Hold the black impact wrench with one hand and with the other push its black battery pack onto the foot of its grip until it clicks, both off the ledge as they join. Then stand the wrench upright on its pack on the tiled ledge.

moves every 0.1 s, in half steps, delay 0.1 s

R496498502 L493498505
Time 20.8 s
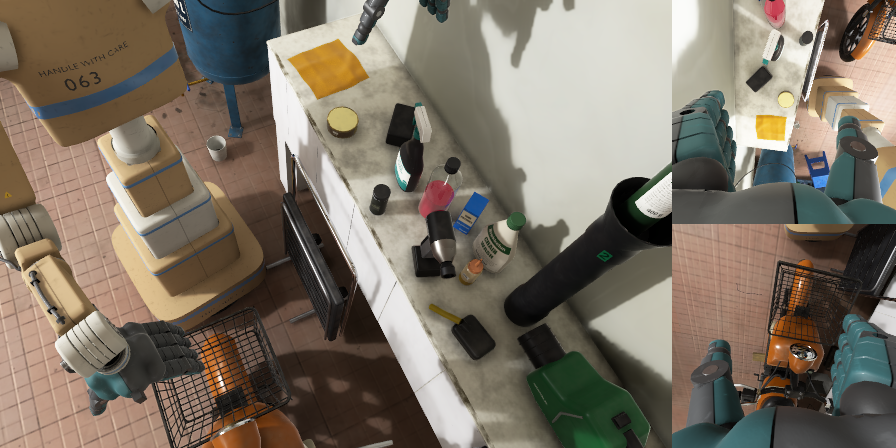C563 R423754293500600500581500559156t500404681i543593684m514593684r486593684l457593684e368717349 L544686467501600500420501440156t500597680i543407683m514407683r486407683l457407683e486625529

L493500508
L498508511501498498500
L507522517503494497500
L516538524504492495500
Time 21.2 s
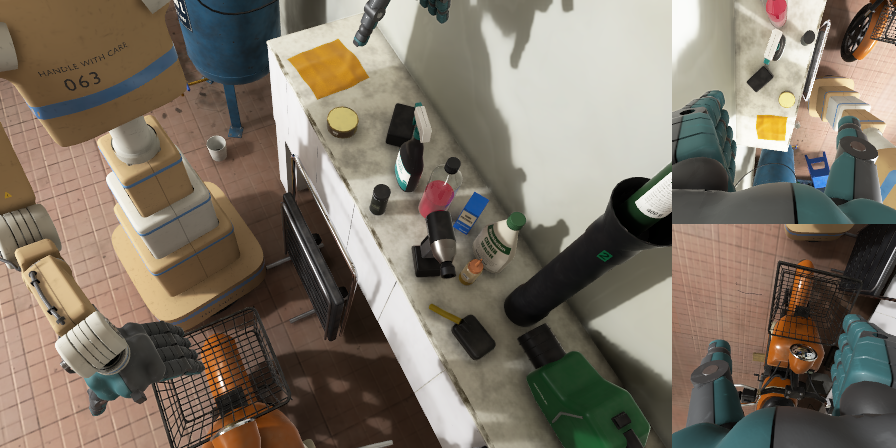C563 R423755293500600500581500559156t500404681i543593684m514593684r486593684l457593684e368717349 L545688468501600501420502440156t500597680i543407683m514407683r486407683l457407683e487625529

L522556533505488494500
L528572538507486492500
R496496502 L533586545508484491500
L533598547509484487500
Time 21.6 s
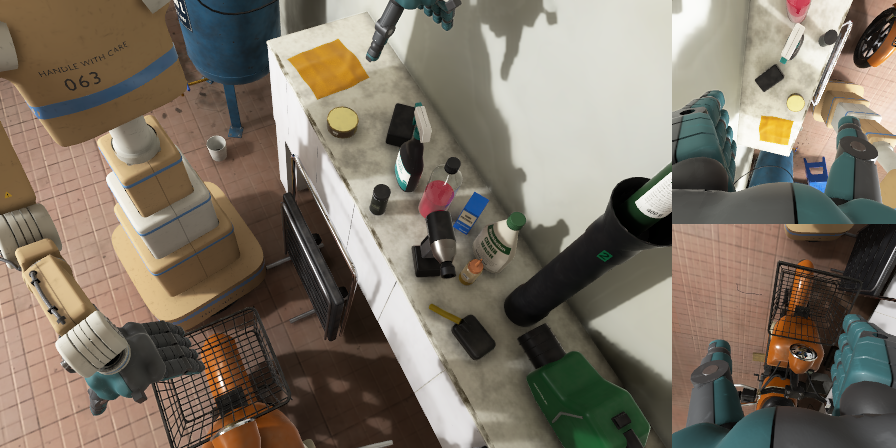C563 R423755293500600500581500559156t500404681i543593684m514593684r486593684l457593684e368717349 L552702474505600506427508433156t500597680i543407683m514407683r486407683l457407683e491634532

L532608549509482484500
L529616549507482482500e517560520
L525620548504482480500e517580526
L517622544501482480500
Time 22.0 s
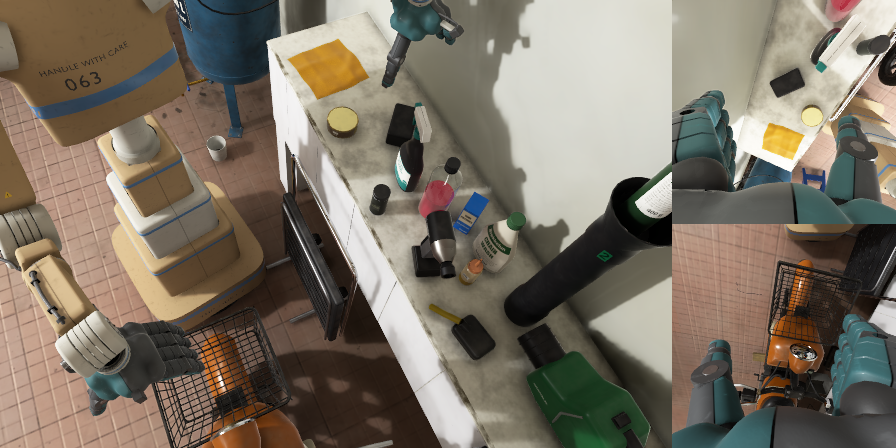C563 R423755293500600500581500559156t500404681i543593684m514593684r486593684l457593684e368717349 L562731484516598513439520423156t500597680i543407683m514407683r486407683l457407683e497652538

L511620539498484477500
L505618531495484475500
L499610520493484475500
L494602510490486478500
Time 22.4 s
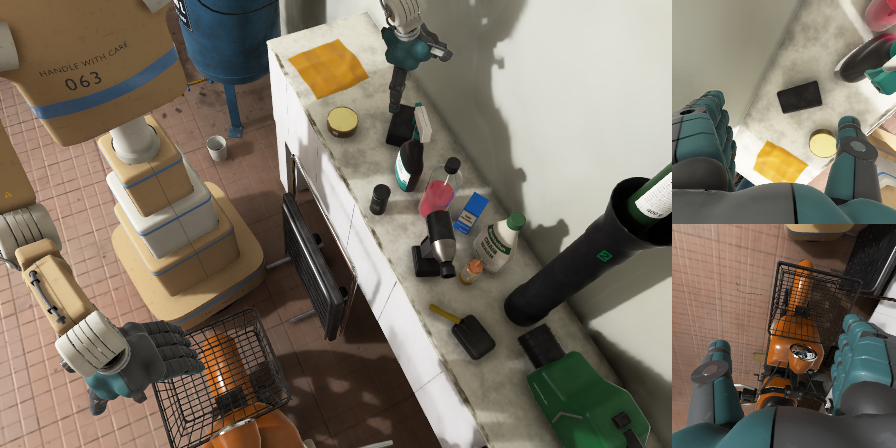C563 R423754293500600500581500559156t500404681i543593684m514593684r486593684l457593684e368717349 L565755490528595514451526417156t500597680i543407683m514407683r486407683l457407683e498666543

L489594504487488478500
L484584500486488480500
L481570497486488480500
L480558493486488483500
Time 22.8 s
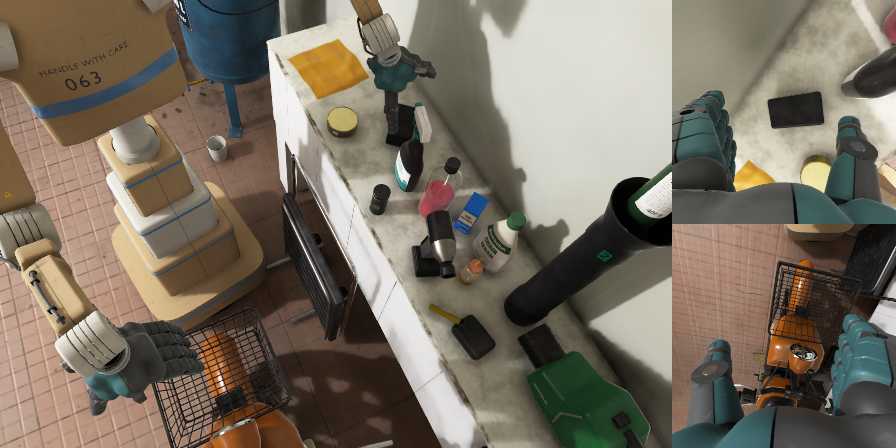C563 R423755293500600500581500559156t500404681i543593684m514593684r486593684l457593684e368717349 L563778490542590508465525410156t500597680i543407683m514407683r486407683l457407683e491693551

L479546490486490485500
L481536491488492487500
L484526494489494488500
L487516494491496492500
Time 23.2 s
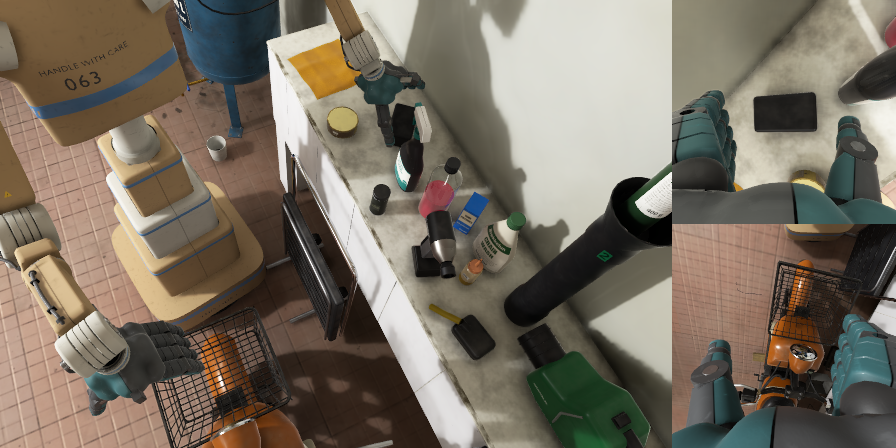C563 R423755293500600500581500559156t500404681i543593684m514593684r486593684l457593684e368717349 L560786488550587504473520406156t500597680i543407683m514407683r486407683l457407683e486704553

L490508496
L494502500498500499500
L496498502498500499500
hold
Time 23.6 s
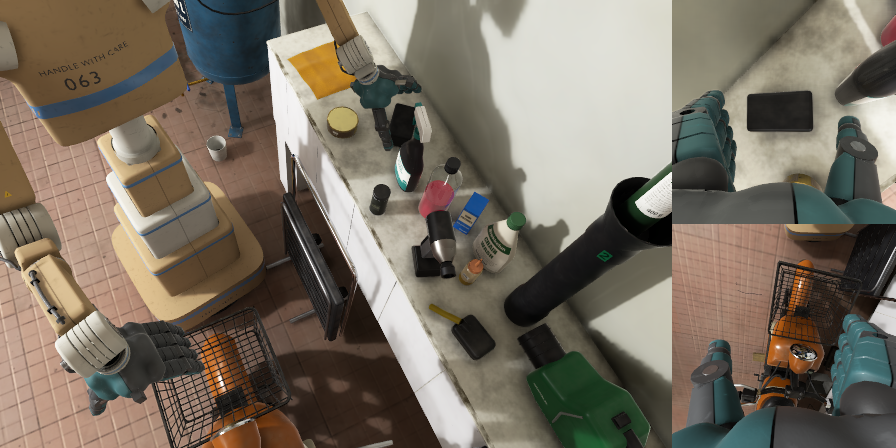C563 R423755293500600500581500559156t500404681i543593684m514593684r486593684l457593684e368717349 L559789487552585502474517405156t500597680i543407683m514407683r486407683l457407683e483708554

hold
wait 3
L496490502
L495490503
hold
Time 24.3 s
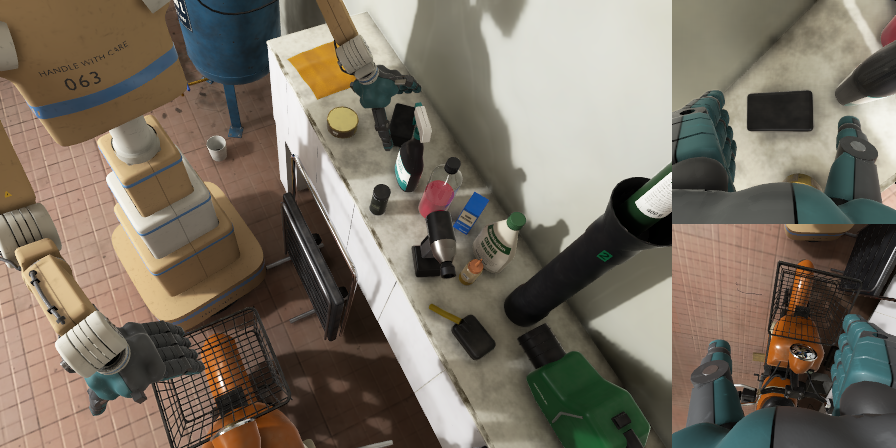C563 R423755293500600500581500559156t500404681i543593684m514593684r486593684l457593684e368717349 L559788487552585502475517405156t500597680i543407683m514407683r486407683l457407683e483707554

hold
Lt500499500i500501500m500501500r500501500l500501500
L502502501t500494500i500506500m500506500r500506500l500506500
L507514504t500488500i500512500m500512500r500512500l500512500
L513528506t500488500i500512500m500512500r500512500l500512500
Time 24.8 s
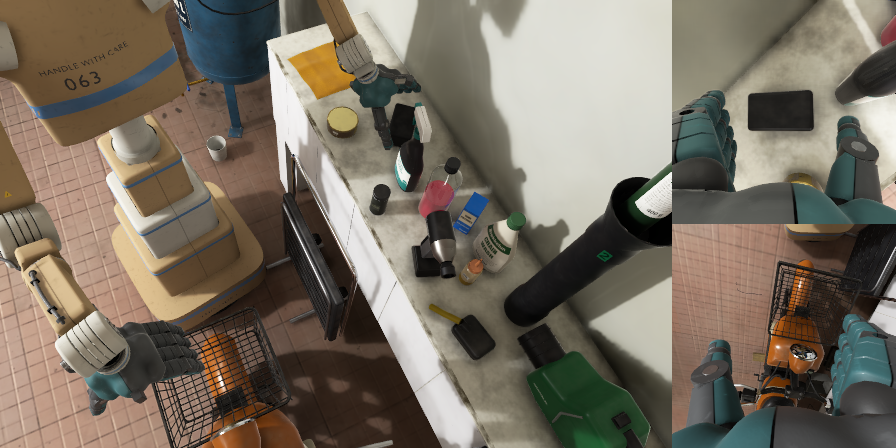C563 R423755293500600500581500559156t500404681i543593684m514593684r486593684l457593684e368717349 L559789487552585502474517405156t500595681i543409684m514409684r486409684l457409684e483708554

L519536509t500490500i500511500m500511500r500511500l500511500
L520536507t500490499i500511500m500511500r500511500l500511500
L516532506t500490500i500511500m500511500r500511500l500511500
L510524504t500490500i500511500m500511500r500497500l500511500
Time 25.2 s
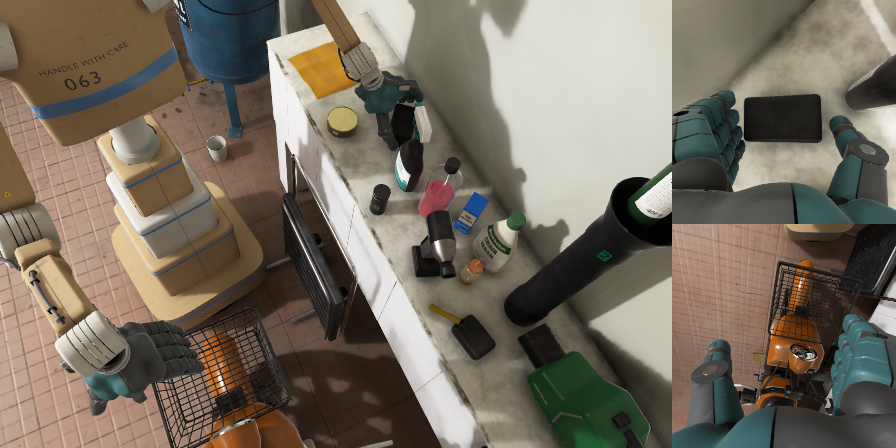C563 R423755293500600500581500559156t500404681i543593684m514593684r486593684l457593684e368717349 L564797489552585502474517405133t500582681i543423684m514423684r486423684l457423684e481717551

L506518502t500490500i500510500m500499500l500510500
L503512503t500498500i500501500m500501500r500501500l500501500
Lt500489502i500505501m500505501r500505501l500505501
Lt500480502i500510501m500510501r500510501l500510501
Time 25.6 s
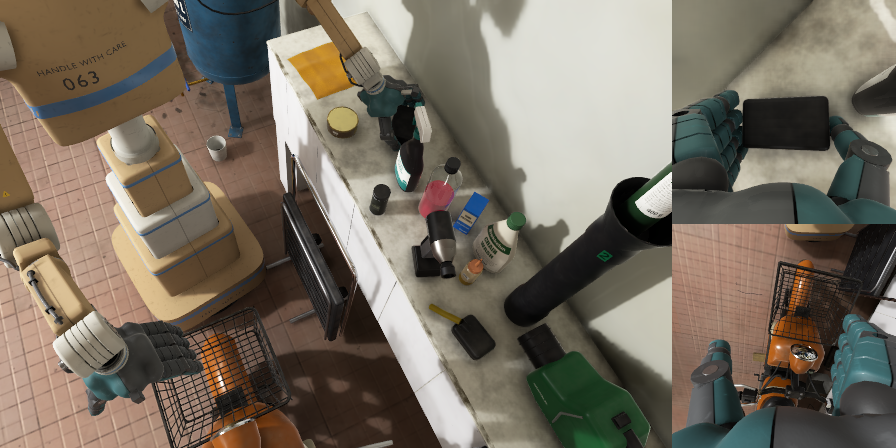C563 R422755293500600500581500559156t500404681i543593684m514593684r486593684l457593684e368717349 L566800489553585502474518405124t500576680i543427683m514427683r486427683l457427683e480721549

Lt500477502i500511501m500511501r500511501l500511501
Lt500475502i500513501m500513501r500513501l500513501
L496504505m500513501r500513501
hold
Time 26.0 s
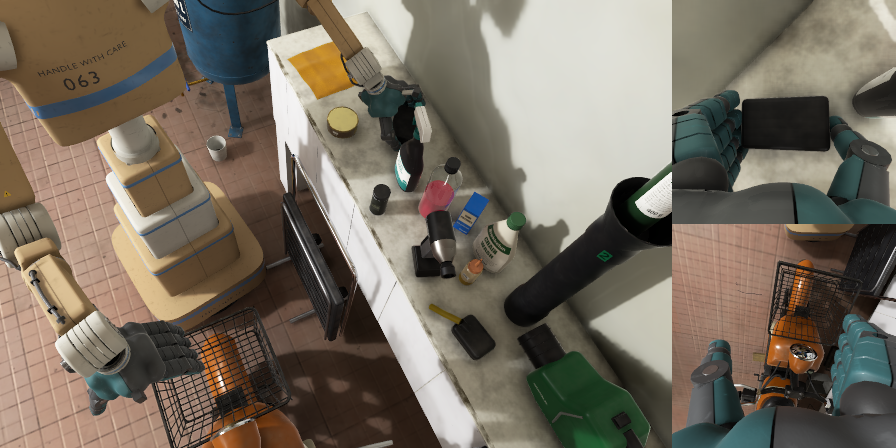C563 R423755293500600500581500559156t500404681i543593684m514593684r486593684l457593684e368717349 L566800489553585501474517405121t500575680i543428683m514428683r486428683l457428683e480721549

hold
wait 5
R503500505501502496500t500505500i500495500m500495500r500495500l500495500 L495494503
R512504511505506491500t500511500i500489500m500489500r500489500l500489500 L495480503
R522508517509512487500t500511500i500489500m500489500r500489500l500489500 L493460502
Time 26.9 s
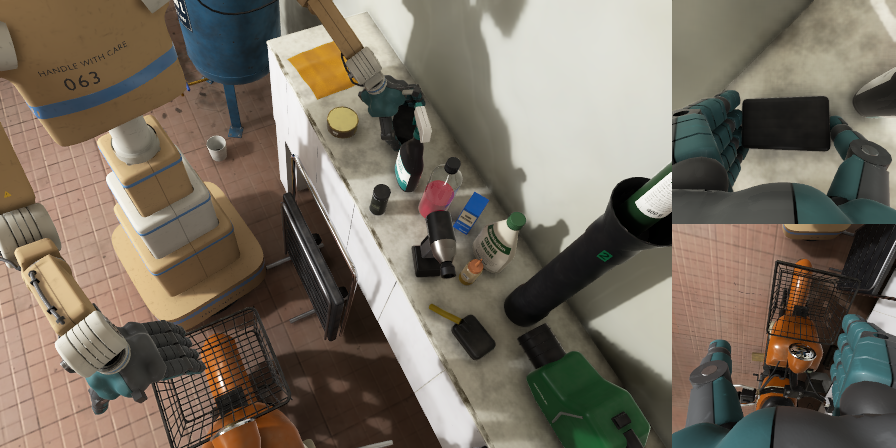C563 R424755293502600501581498558156t500406681i543590684m514590684r486590684l457590684e368717349 L566800489552585501474517405121t500575680i543429683m514429683r486429683l457429683e480721549

R527510524513514482500t500510499i500489499m500489499r500489499l500489499 L487442494502500501500
R532510528517518480500t500509499i500489500m500489500r500489500l500489500 L462440480502502504500
R535510530518520479500t500510499i500491500m500491500r500491500l500491500 L439448463502506507500
R538508533521520479500t500505499i500495500m500495500r500495500l500495500 L430460452502508510500
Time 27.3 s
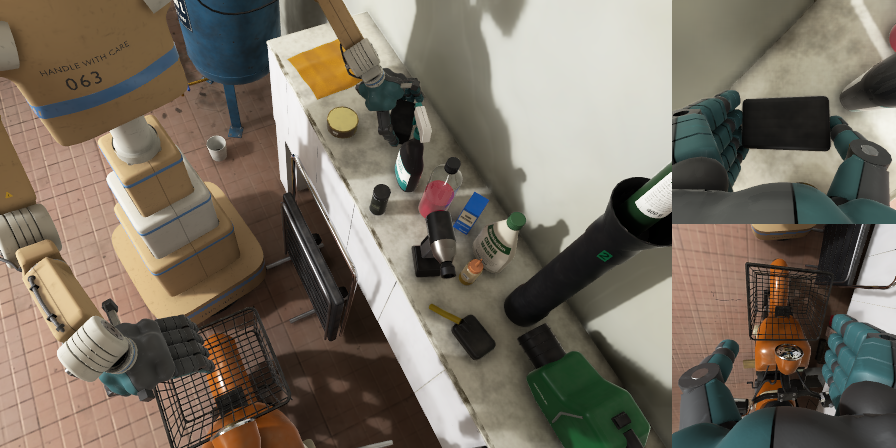C563 R432758299515598511587482546131t500419681i543576684m514576684r486576684l457576684e367718350 L561791486550587501473517405121t500575680i543429683m514429683r486429683l457429683e483712552

R539506534524522479500t500503500i500497500m500497500r500497500l500497500 L430468447501510511500
R539500534524522481500i500499500m500499500r500499500l500499500 L431472440498512509500
R535500536526520483500t500508501i500497500m500497500r500497500l500497500 L433472437496512507500
R532498539526520483500t500501500i500500499m500500499r500500499l500500499 L437470435496514507500
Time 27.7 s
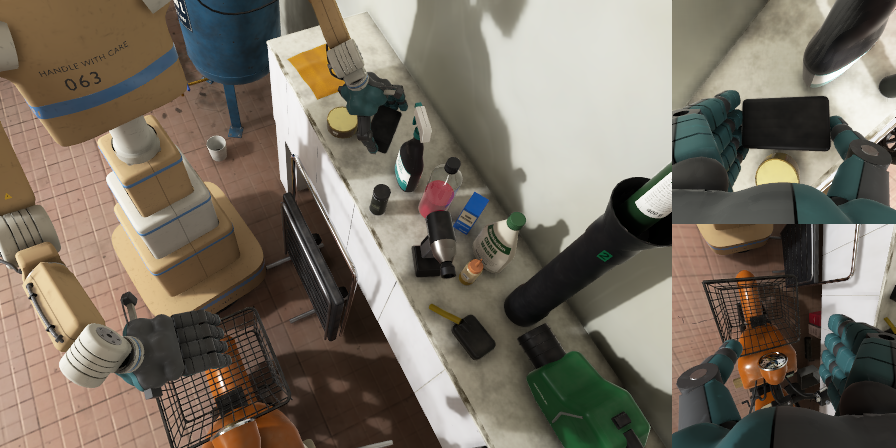C563 R442759307533591526589461524122t500424681i543572684m514572684r486572684l457572684e366720350 L545785472543590497464514408121t500575680i543429683m514429683r486429683l457429683e484714550

R531498538527520484500t500507501i500497500m500497500r500497500l500497500 L441468430493514508500
R531496538529518485500t500500499i500501500m500501500r500501500l500501500 L445466429490514505500
R530494539529518488500 L448464428489516504500
R528492541530518489500t500498499i500501500m500501500r500501500l500501500 L452462427488516505500
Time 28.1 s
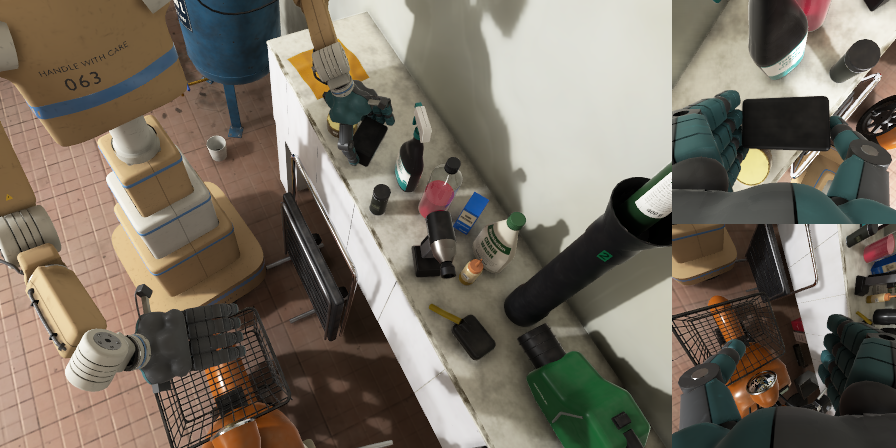C563 R450759315546580538586449502118t500427681i543571683m514571683r486571683l457571683e365723352 L533779456539591487454508412121t500575680i543429683m514429683r486429683l457429683e484721544

R525490541530516489500 L457460425488514505500
R525492538532516491500 L459460425486514504500
R525492541532516491500 L461460423485514502500
R525490541532514494500 L465458424483512504500
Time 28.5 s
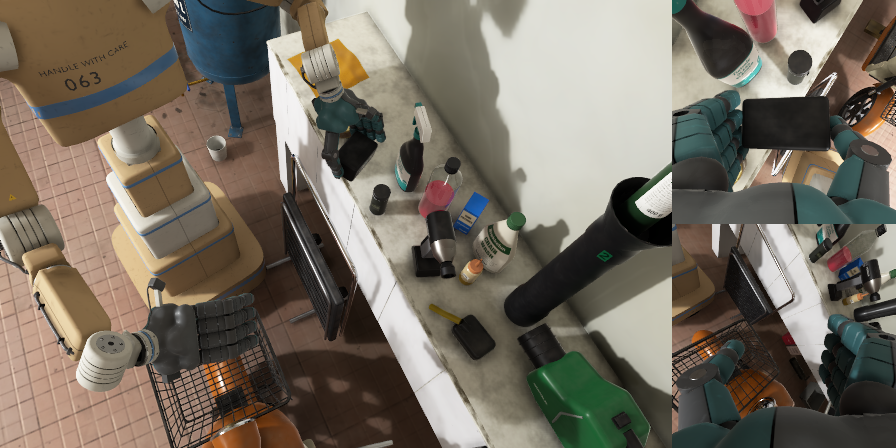C563 R456757323555568548582447481119t500426680i543571684m514571684r486571684l457571684e365725353 L526773441535591476446499416121t500575680i543429683m514429683r486429683l457429683e485728537

R524490542534514495500 L467458426482512505500
R526488544534512495500 L468458424482512505500
R524490545534512495500 L468458424482512505500
R526488544534512495500 L469456423482512508500
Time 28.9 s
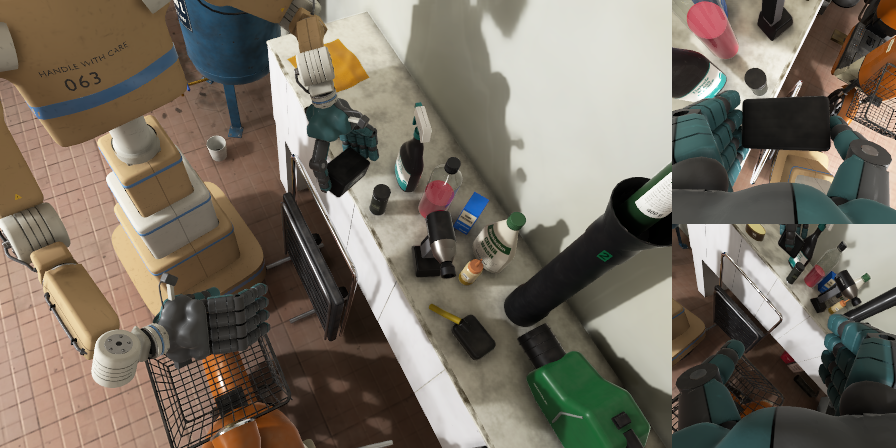C563 R463755332563553557578451460119t500426680i543571683m514571683r486571683l457571683e365728356 L519765424528588462439486422121t500575680i543429683m514429683r486429683l457429683e486735526

R524490542534510495500 L469458423481510510500
R526488544535510496500 L468456424481508510500
R526488546537510497500 L468456424481508510500
R527488548535508496500 L468456424481508513500
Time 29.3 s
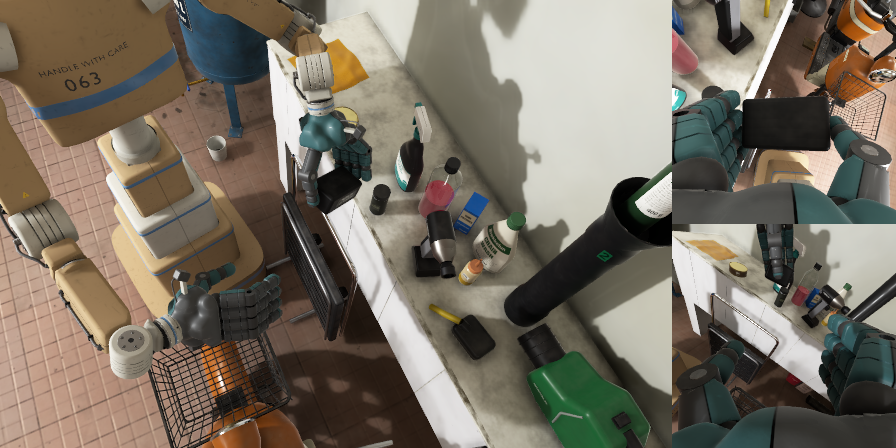C563 R470753341569535564573463442119t500426680i543571683m514571683r486571683l457571683e367733360 L513757406519584449435472429121t500575680i543429683m514429683r486429683l457429683e487740512

R527488548534508498500 L467458426481508515500
R529488546535508499500 L464458429481508515500
R527488548535506499500 L464458432483508514500
R529486546535506499500 L466460441485508514500
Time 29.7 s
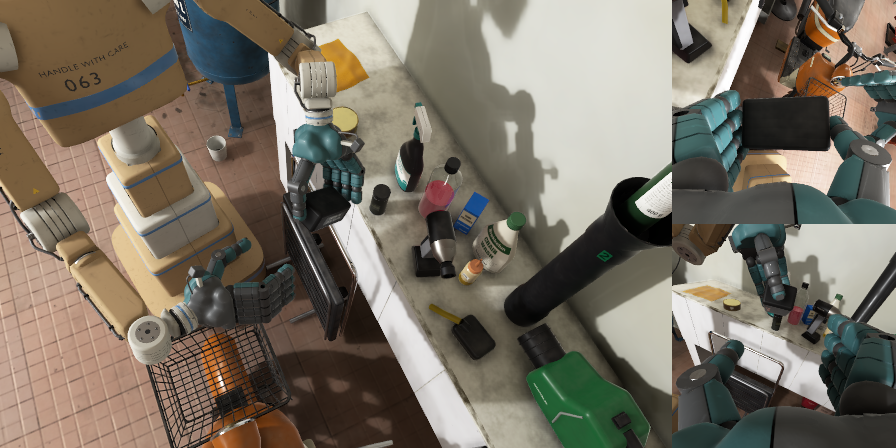C563 R477751351573517566569480430119t500426680i543571683m514571683r486571683l457571683e369737366 L507749389506578437435455438121t500575680i543429683m514429683r486429683l457429683e486743498

R526486544533506499500 L470466452489506512500
R521488537527504500500 L478474467492504509500
R513490527521502500500 L483480480495502506500
R508492518514502499500 L488484489495502503500
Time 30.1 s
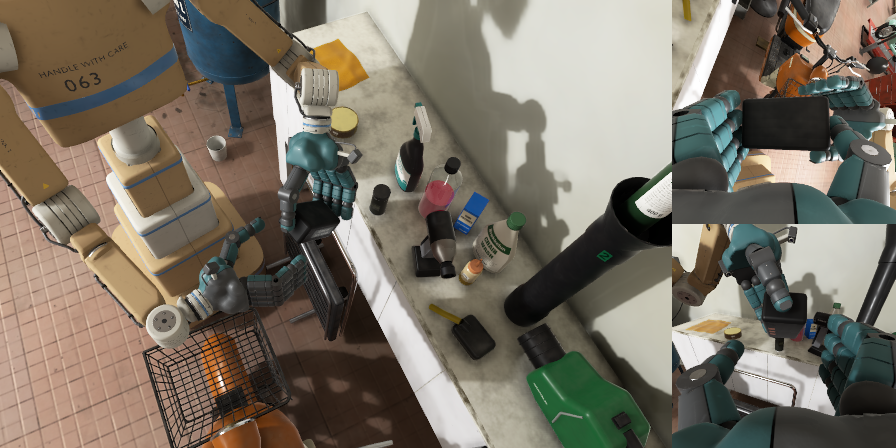C563 R484749360575501566566498425119t500426680i543571683m514571683r486571683l457571683e372740373 L501744379497573432437446444121t500575680i543429683m514429683r486429683l457429683e486744487

R502492510508502499500 L490488494496502502500
R498494506 L493490496
L494492498499500502500
hold
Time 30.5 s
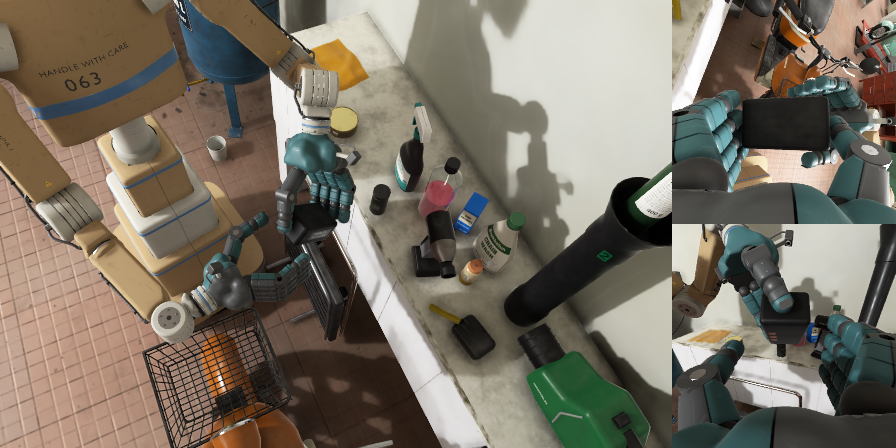C563 R484749361576498565565501424119t500426680i543571683m514571683r486571683l457571683e372741374 L500743377496572431437444445121t500575680i543429683m514429683r486429683l457429683e486744486

hold
R502494510t500503500i500497500m500497500r500497500l500497500
R513492519t500509500i500492500m500492500r500492500l500492500
R525492529502502501500t500512500i500488500m500488500r500488500l500488500
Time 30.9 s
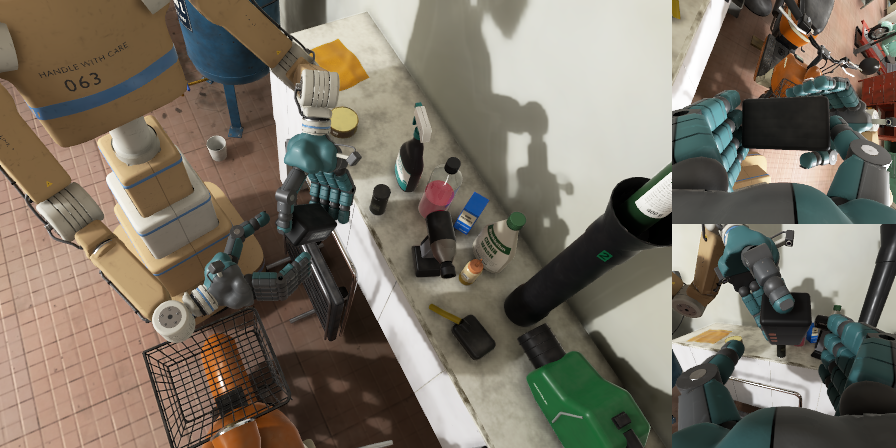C563 R486749362576498565565501424117t500427680i543570683m514570683r486570683l457570683e373741375 L500743377495572431438444445121t500575680i543429683m514429683r486429683l457429683e486744486

R531492535t500512500i500488500m500488500r500488500l500488500
R529492536502502501500t500512500i500488500m500488500r500488500l500488500
R526492531t500512500i500488500m500488500r500488500l500488500
R519492524500502500500t500512500i500488500m500488500r500488500l500488500
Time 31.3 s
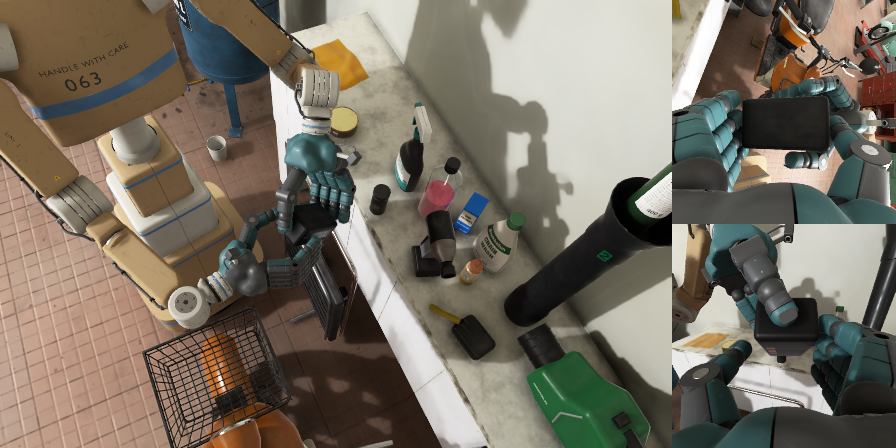C563 R493748369576499565565503424090t500439680i543556684m514556684r486556684l457556684e377741379 L500743377495572431438444445121t500575680i543429683m514429683r486429683l457429683e486744486

R511492518500502500500t500512500i500488500m500488500r500488500l500488500
R504494511t500512500i500488500m500501500r500501500l500488500
Rt500512500i500502500m500503500l500495500 L496492499
Rt500504500i500498500m500498500r500498500l500498500
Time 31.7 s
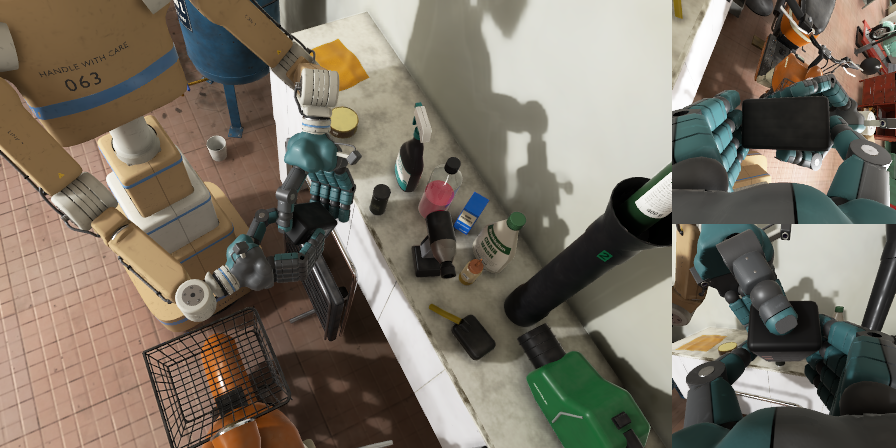C563 R496748371577499563563503423070t500451680i543547684m514547684r486547684l457547684e379741381 L501743378496572431438444445121t500575680i543429683m514429683r486429683l457429683e486744486

Rt500511498i500493499m500493499r500493499l500494499
Rt500518496i500488498m500488498r500488498l500489498
Rt500519496
R495494509t500521495i500486498m500486498r500486498l500487498
Rl500488499
hold
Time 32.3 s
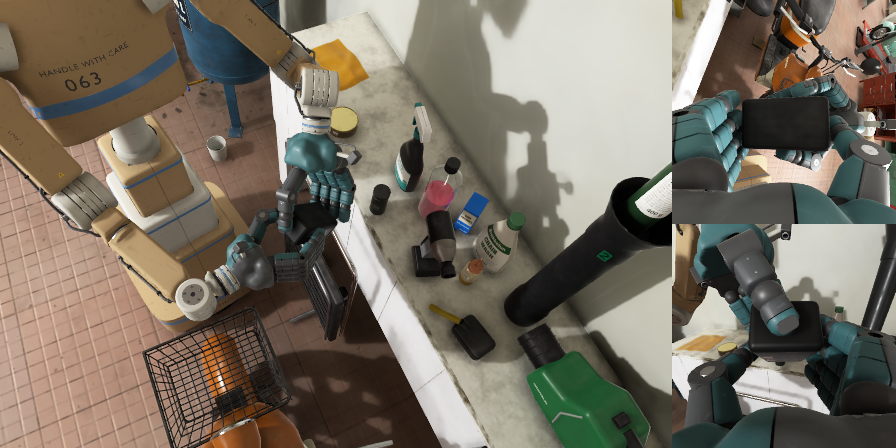C563 R496748371578499563563503422067t500453680i543546683m514546683r486547683l457546683e379741381 L501743378496572431438444445121t500575680i543429683m514429683r486429683l457429683e486744486

Rt500521496
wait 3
L494494498t500487502i500506501m500506501r500506501l500506501
L496494499t500501500i500501500m500501500r500501500l500501500
Li500499500m500499500r500499500l500499500
Lt500502500i500499500m500499500r500499500l500499500
Lt500502500i500498500m500498500r500498500l500498500
L496494499t500503500i500498500m500498500r500498500l500498500
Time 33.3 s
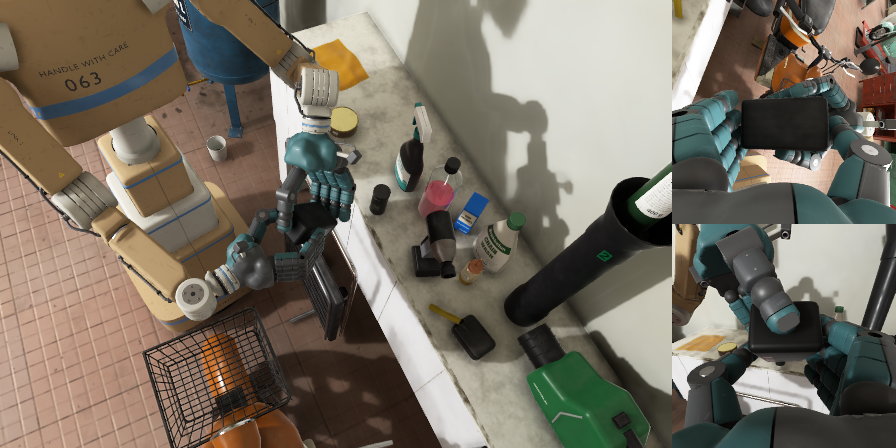C563 R496748371578499563563503422067t500453680i543546683m514546683r486546683l457546683e378741382 L500743378496572431438444445126t500577680i543426683m514426683r486426683l457426683e486744487

L496486507t500508500i500493500m500492500r500492500l500493500
L499474520t500509501i500493501m500486500r500486500l500493501
L500460537t500510501i500490501m500489501r500489501l500490501
L506452548501502496500t500508500i500492500m500492500r500491500l500492500
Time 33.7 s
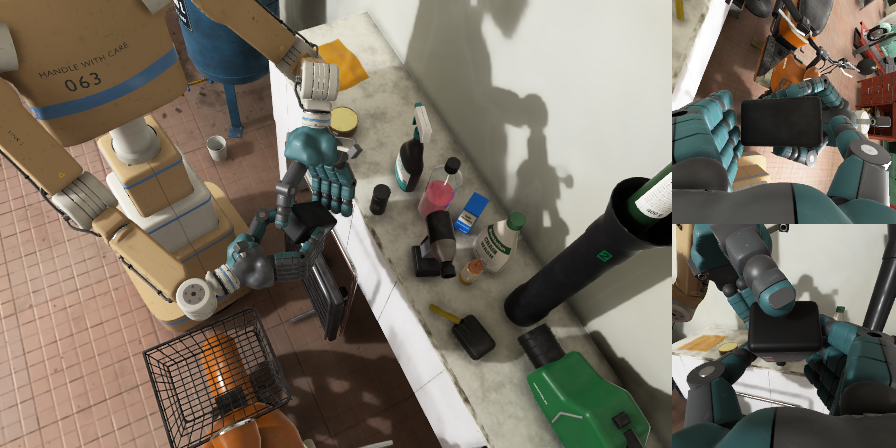C563 R496748372577499564564503423067t500452680i543546683m514546683r486546683l457545683e379741382 L501738381496572430438443445146t500586681i543415683m514415683r486415683l457415683e491739492

L535446533503506487500t500507499m500495500r500495500
L566448510507512477500i500498500m500498500r500498500l500498500
L584460491511516472500
L588476484514516472500t500501500
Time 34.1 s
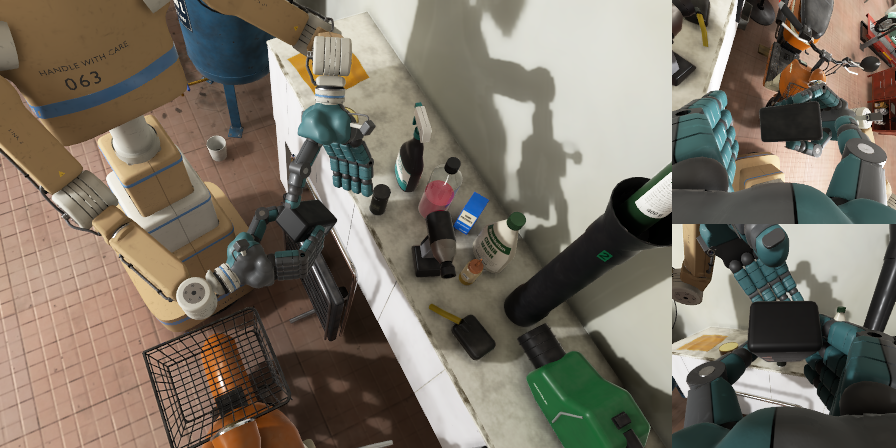C563 R496748372577499564564503423067t500452680i543545683m514545683r486546683l457545683e379741381 L511729386500574433428454448156t500592680i543410683m514410683r486410683l457410683e499729495

R492492503503500497500 L584490486517518472500
R489490509503498497500 L575498493517518475500
R489492509503498497500 L543500500509510484500
L510498504504502493500
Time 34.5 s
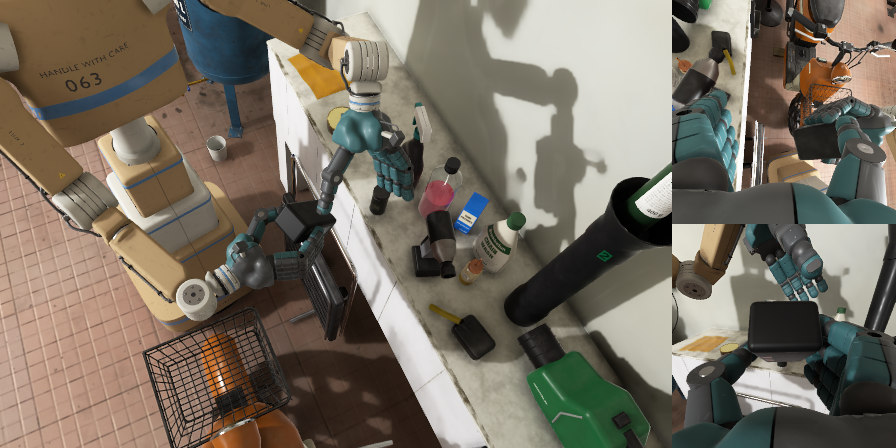C563 R495748372577497564564503424067t500452680i543545683m514545683r486546683l457545683e378741382 L529728383506581442415473455156t500593680i543410683m514410683r486410683l457410683e503722485

hold
R495492503
hold
hold
